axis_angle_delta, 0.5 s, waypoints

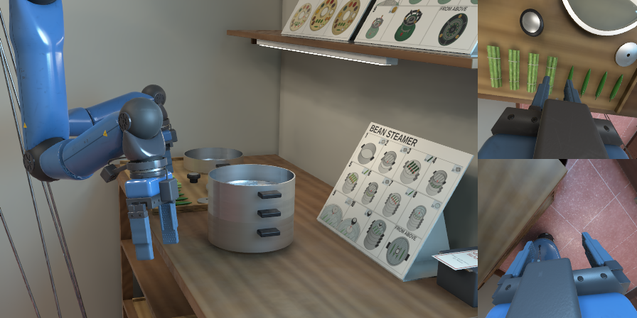R 251 -515 151, 9 -15 -98, -60 -80 7, 94. L 447 318 77, 17 -1 -99, -1 -100 1, 31. Base. Camera 39 -1585 559, 31 92 -23, 95 -32 1

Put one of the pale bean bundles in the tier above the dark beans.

right position: 0.0 -0.1 0.1
left position: -0.1 1.7 -1.8; rotation: 0.87 -0.48 0.14 0.4
base: 0.0 0.0 0.0
